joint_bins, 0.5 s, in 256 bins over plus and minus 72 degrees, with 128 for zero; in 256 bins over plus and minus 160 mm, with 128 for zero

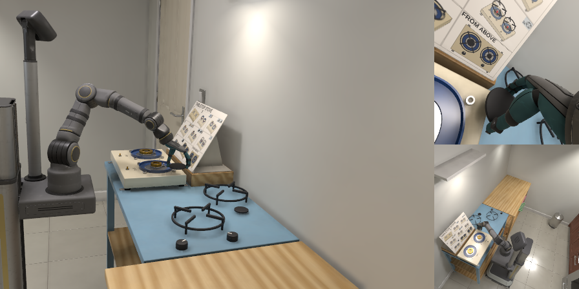R joints -57 31 -85 110 53 37 -32, 514 -103 107, 0 0 -100, 94 -34 0, 69, tips 13 -3 105, 18 78 105, 3 79 105. Torso joints 488. Base. Camera 52 -1647 605, 37 90 -24, 93 -36 7

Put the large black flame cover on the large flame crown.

88 146 115 130 126 134 158 170 127 129 128 128 128 128 128 127 128 128 128 128 128
